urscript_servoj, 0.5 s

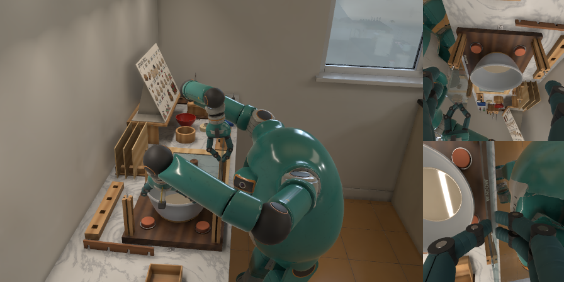R joints 107 54 -50 130 129 -97 -60, 218 -80 1139, -14 4 -99, -96 22 15, 0, tips 0 -9 145, 12 7 146, -12 7 146. L joints 102 83 -67 93 -41 90 29, 420 218 1191, -12 -55 -82, 98 -21 0, 126, tips 0 75 145, 12 -74 146, -12 -74 147. Torso joints 478. Base. Camera 442 1151 1847, -13 -88 -46, -99 13 3
servoj([1.8688, 0.9443, -0.8713, 2.2734, 2.2597, -1.6867, -1.0433]) # right
rq_move(255) # right
set_thumb([0.000, -0.009, 0.145]) # right
set_index([0.012, 0.007, 0.146]) # right
set_middle([-0.012, 0.007, 0.146]) # right
servoj([1.7852, 1.4509, -1.1749, 1.6258, -0.7115, 1.5757, 0.5081]) # left
rq_move(0) # left
set_thumb([0.000, 0.075, 0.145]) # left
set_index([0.012, -0.074, 0.146]) # left
set_middle([-0.012, -0.074, 0.147]) # left
set_torso([0.478])
set_base([0.000, 0.000, 0.0000])

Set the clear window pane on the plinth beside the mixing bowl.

servoj([1.7261, 0.9165, -1.0031, 2.4100, 2.0310, -1.5779, -1.0106]) # right
set_thumb([0.000, 0.019, 0.128]) # right
set_index([0.012, -0.017, 0.132]) # right
set_middle([-0.012, -0.016, 0.132]) # right
set_thumb([0.000, 0.076, 0.146]) # left
set_base([0.000, 0.000, -0.0003])
